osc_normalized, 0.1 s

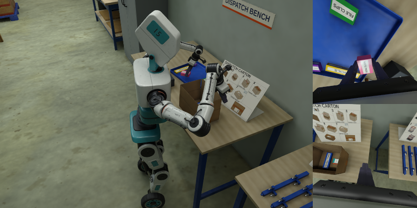R 431 -246 1202, 41 11 -91, 26 -97 0, 0. L 402 493 927, -27 20 -94, -57 -82 -1, 51. Base. Camera -69 -1260 2074, 8 77 -64, 99 -13 -3

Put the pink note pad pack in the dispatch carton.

[0.000, 0.000, 0.000, 0.000, 0.000, 0.000, 0.98, -0.001, -0.105, 0.108, -0.001, -0.001, -0.045, 0.35, 0.000, 0.000, 0.000]
